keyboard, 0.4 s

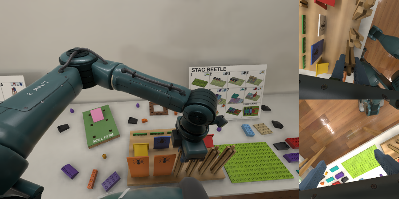R 439 302 44, 0 100 1, -96 -1 27, 110. L 104 399 194, 0 100 0, 6 0 -100, 19. Base. Camera 584, 0 66 75, 100 0 0

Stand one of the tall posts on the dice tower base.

L> r73 x19
